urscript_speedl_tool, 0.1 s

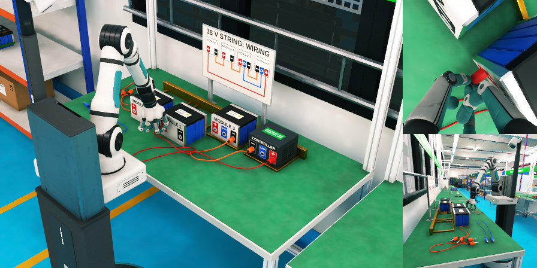R -188 1343 2103, 17 97 16, 71 0 -71, 6, tips 0 -9 144, -17 8 94, 5 13 143, -7 8 142, -26 -8 108. Base. Camera 1394, 0 54 84, 100 -1 0

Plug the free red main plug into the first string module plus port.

speedl(in_tool([0.000, 0.000, 0.000, 0.00, 0.00, 0.00]), a=5)
rq_move(255)
set_thumb([0.000, 0.000, 0.000])
set_index([0.000, 0.000, 0.000])
set_middle([0.000, 0.000, 0.000])
set_ring([0.000, 0.000, 0.000])
set_little([0.000, 0.000, 0.000])
set_base([0.000, 0.000, 0.00])
